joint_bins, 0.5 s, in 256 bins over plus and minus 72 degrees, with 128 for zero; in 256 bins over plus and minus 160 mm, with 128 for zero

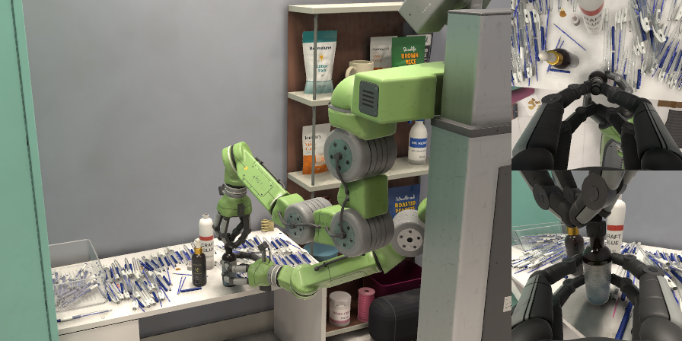R joints -53 28 6 30 42 34 36, 574 305 60, 85 51 -9, 52 -86 1, 34, tips 19 -24 145, 18 26 145, -18 26 145, -18 -24 145. L joints 13 -5 72 45 46 -129 128, 559 306 143, 15 4 -99, 7 -100 -3, 6, tips 18 10 145, 18 -12 146, -18 -4 145, -18 5 145. Torso joints 324. Camera -1031 901 867, 88 -37 -29, -39 -92 -1

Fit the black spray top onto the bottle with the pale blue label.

128 128 128 128 128 128 128 38 128 128 128 128 128 128 128 128 128 128 128 128 124 128 130 121 120 133 159 0 128 128 128 128 128 128 128 128 128 128 128 128 128
